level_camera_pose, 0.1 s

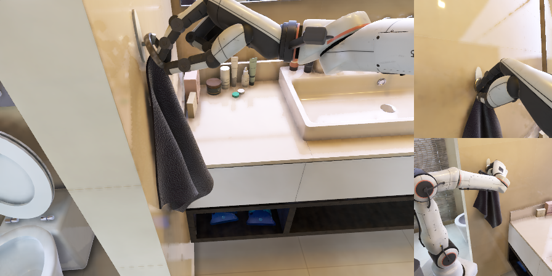R -77 246 471, -86 49 -15, -45 -60 66, 3, tips 21 54 176, 34 77 178, 9 79 178, -14 61 80, -31 59 72. Camera 1572, -3 68 73, 100 4 0
R481562368414549485455440566003t500500500i500500500m500500500r500500500l500500500

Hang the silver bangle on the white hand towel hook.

R481562368414548486455439566000t500514495i499496499m499491496l501500500
